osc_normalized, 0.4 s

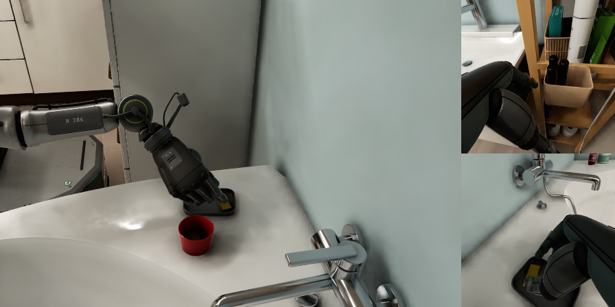R 598 -629 50, 61 10 -79, 17 -99 0, 21, tips 18 29 148, 18 83 149, 7 52 88, -12 48 78, -26 47 71. L 552 760 339, 42 22 -88, 46 -89 0, 114, tips 18 13 147, 25 -124 148, 5 -124 149, -15 -125 145, -33 -123 122. Camera 444 -1317 670, 20 78 -59, 98 -21 5

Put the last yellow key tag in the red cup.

[0.025, 0.006, -0.042, 0.000, 0.000, 0.000, 0.63, 0.000, 0.000, 0.000, 0.000, 0.000, 0.000, 0.000, 0.000, 0.000, 0.000, 0.000, 0.000, 0.000, 0.000, 0.000, -0.004, 0.002, 0.001, 0.000, 0.000, 0.000, -1.00, 0.000, 0.000, 0.000, 0.000, 0.000, 0.000, 0.000, 0.000, 0.000, 0.000, 0.000, 0.000, 0.000, 0.000, 0.000]
